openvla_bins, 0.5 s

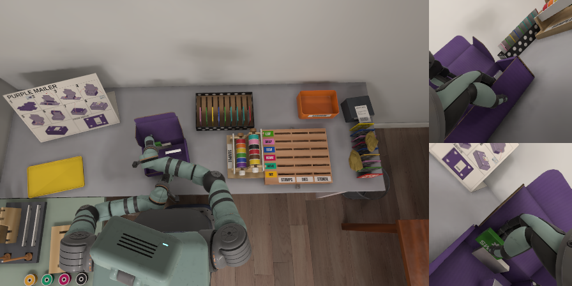R -303 9 1359, -1 16 99, -19 -97 16, 20, tips 13 22 105, 18 56 105, 3 54 104. L -203 144 1384, 13 -5 99, -11 99 7, 0, tips 13 -40 103, 18 -52 104, 5 -47 104. Base. Camera 2206, -1 -27 -96

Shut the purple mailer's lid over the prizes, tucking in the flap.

128 128 128 128 128 128 31 128 133 128 128 124 128 128 122 129 128 128 128 128 128 128 0 128 128 128 128 128 128 128 128 128 128 128 128
